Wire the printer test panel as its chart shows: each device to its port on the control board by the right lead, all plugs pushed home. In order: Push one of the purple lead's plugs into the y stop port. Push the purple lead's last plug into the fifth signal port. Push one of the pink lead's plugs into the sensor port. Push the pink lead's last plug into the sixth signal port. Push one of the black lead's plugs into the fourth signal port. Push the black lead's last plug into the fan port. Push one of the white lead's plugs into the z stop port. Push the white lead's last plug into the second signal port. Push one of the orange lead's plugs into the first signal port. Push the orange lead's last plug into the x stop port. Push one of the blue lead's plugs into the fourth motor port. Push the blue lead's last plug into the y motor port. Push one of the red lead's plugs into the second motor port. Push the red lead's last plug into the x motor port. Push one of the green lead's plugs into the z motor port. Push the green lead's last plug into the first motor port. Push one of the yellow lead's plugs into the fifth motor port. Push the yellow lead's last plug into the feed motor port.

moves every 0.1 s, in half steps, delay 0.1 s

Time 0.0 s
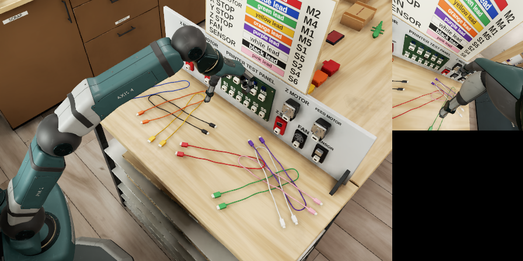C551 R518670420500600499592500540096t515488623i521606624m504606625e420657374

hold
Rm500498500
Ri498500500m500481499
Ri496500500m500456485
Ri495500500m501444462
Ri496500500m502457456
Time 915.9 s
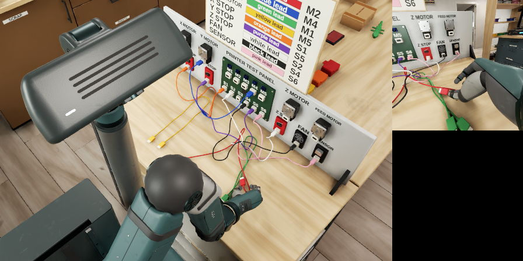C551 R536742386504566575599487506011t515528625i515566626m507543574e489629326

hold
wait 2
Rt500502500i500498500
hold
R497502503503498495500
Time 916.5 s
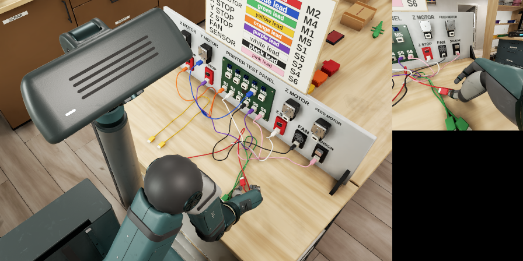C551 R536742386504567575599486507010t515529625i516565626m507543574e488629325

R496508509508496488500
R494514518514494479500
R493518522518492469500
R492520520518492471500
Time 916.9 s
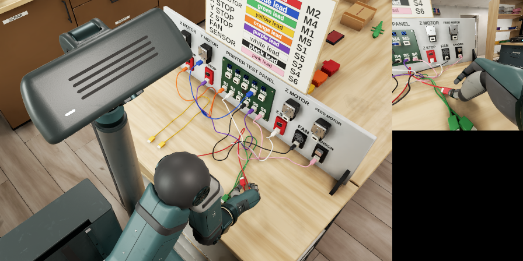C551 R535744389509560579596474509009t515530625i516564626m507543574e492633330

R495520513512496479500
R496520509507496486500
R497518507
R497514507501498496500
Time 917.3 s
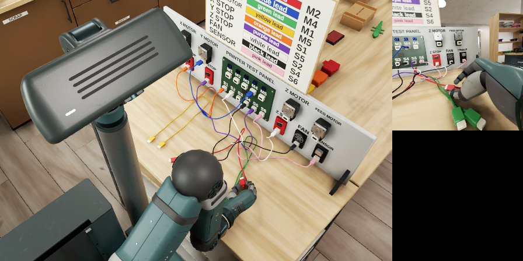C551 R534747391514553584592461510008t515530625i516564626m507543574e498644339

R500508510
R500506510500498500500t497502501i500494500
hold
Rt497497500i500496499
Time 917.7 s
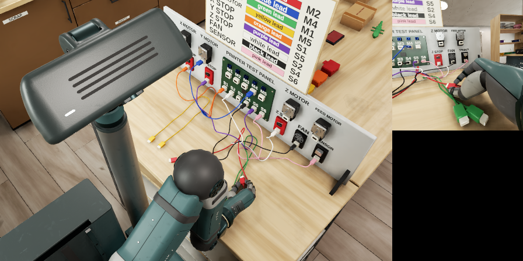C551 R533748393514552584591459510003t518536624i515563626m506543574e499647341

R502504502t497503499i501490497m500500499
Rt497508497i502486496m500500497
Ri502486496
Rm500500497
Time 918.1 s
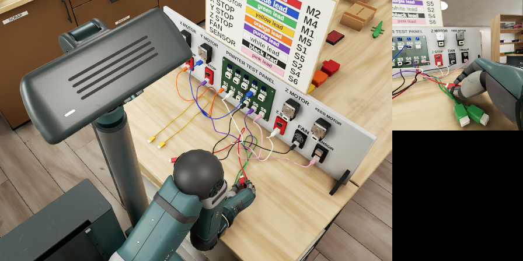C551 R534748393514552584591459510002t518536624i515561626m507543573e499647341

Rm500500497
Rm500500497
hold
Rm500500497
R500502500499500504500
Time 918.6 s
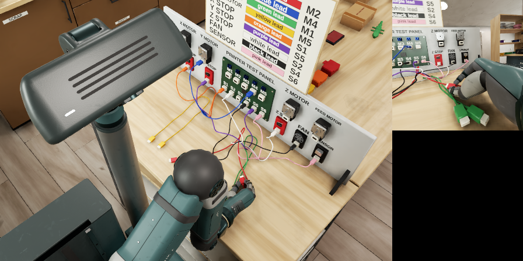C551 R534748393514552584591459510002t518536624i515561626m507544569e499647341

R500498500499502513500t498507498i502488497m500500497
R506496501498504521500m500500497
R516498499497506523500i502489497m500500497
R522500497497508523500t498506498i501491497m500501498
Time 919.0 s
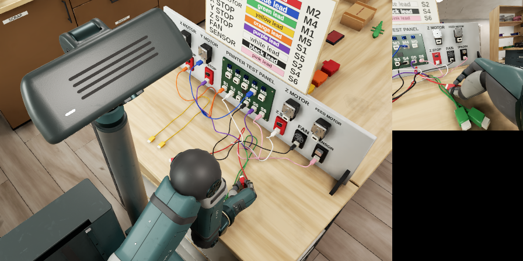C551 R534747394510554584595469509000t518536624i516558626m507544565e497644339

R524504497497510525500t498505499
R522506497497510523500
R520506496498508521500
R514506497499506515500
